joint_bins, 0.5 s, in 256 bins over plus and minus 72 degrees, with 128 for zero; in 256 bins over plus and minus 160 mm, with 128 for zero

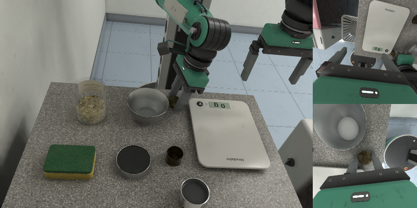R joints 14 -9 -16 79 -17 -96 93, 552 -119 14, 5 -22 -97, -98 -22 0, 43. L joints 62 23 -82 85 -115 84 -119, 598 77 152, 0 0 -100, 0 -100 0, 110. Torso joints 894. Camera 1073 -247 504, -71 10 -70, 3 99 12

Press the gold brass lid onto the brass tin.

130 127 127 140 127 115 124 76 128 128 128 128 128 128 128 255 128
